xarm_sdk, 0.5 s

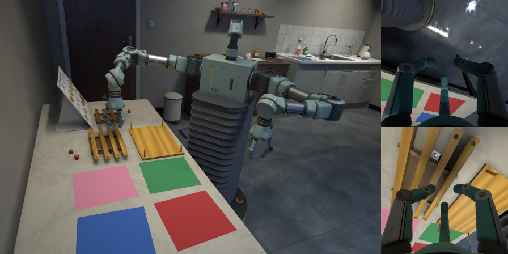R 485 -419 100, 0 0 -100, -76 65 0, 42, tips 0 -29 147, 25 14 146, -25 15 146. L 380 300 116, 0 -1 -100, -26 97 -1, 42, tips 0 29 147, 25 -15 147, -25 -14 147. Base. Camera 1424 440 693, -82 -38 -43, -45 89 9
right.set_servo_cartesian([484.8, -419.3, 100.1, 179.9, -0.3, -130.3])
right.set_gripper_position(250)
right.move_thumb(0.0, -28.7, 146.8)
right.move_index(25.2, 14.5, 146.4)
right.move_middle(-24.9, 14.7, 146.5)
left.set_servo_cartesian([380.3, 299.7, 116.1, -179.5, -0.2, -165.1])
left.set_gripper_position(250)
left.move_thumb(0.0, 29.2, 146.5)
left.move_index(24.8, -14.6, 146.6)
left.move_middle(-24.8, -14.5, 146.6)
base.move(0.0, 0.0, 0.0)

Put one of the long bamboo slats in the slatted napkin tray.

right.set_servo_cartesian([483.0, -423.6, 98.9, 179.9, 0.1, -130.4])
right.move_thumb(0.0, -29.5, 146.6)
right.move_index(24.9, 13.9, 146.4)
right.move_middle(-24.3, 14.6, 146.4)
left.set_servo_cartesian([378.6, 295.3, 118.2, -179.8, 0.0, -165.1])
left.set_gripper_position(251)
left.move_thumb(0.0, 29.5, 146.8)
left.move_index(24.3, -14.6, 146.5)
left.move_middle(-24.8, -14.2, 146.5)
base.move(7.2, 12.5, 1.5)
